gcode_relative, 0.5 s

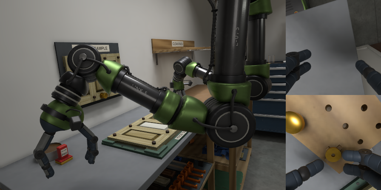R 440 -307 39, 0 0 -100, -76 65 0, 27, tips 0 -23 129, 12 21 131, -12 21 131. L 390 439 92, 0 0 -100, 36 93 1, 74, tips 0 46 146, 12 -45 147, -12 -45 146. Base. Camera 3 678 320, 56 -81 -19, -83 -55 -9

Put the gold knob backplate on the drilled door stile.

T1 G91 G1 X-0.3 Y-0.9 Z-13.0 A0.0 B0.0 C0.0 S27.1
T2 G91 G1 X0.0 Y0.0 Z0.0 A0.0 B0.0 C0.0 S74.3
